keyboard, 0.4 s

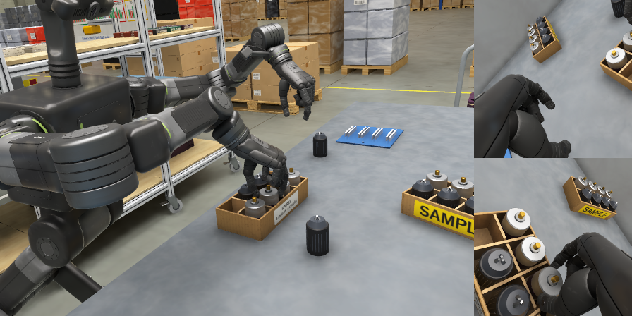R 34 387 782, 0 100 0, 100 0 2, 22, tips 14 21 124, 15 72 125, 7 45 62, -10 43 55, -22 42 50. L 134 294 1049, 0 100 0, -67 0 74, 33, tips 15 -14 124, 15 -79 125, 7 -43 74, -10 -40 66, -21 -39 60. Base. Camera 456, -3 36 93, 100 9 0

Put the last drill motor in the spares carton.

R> f2 z4 thumb -1 -18 4 index -2 17 4 L> a1 f1 s21 e1
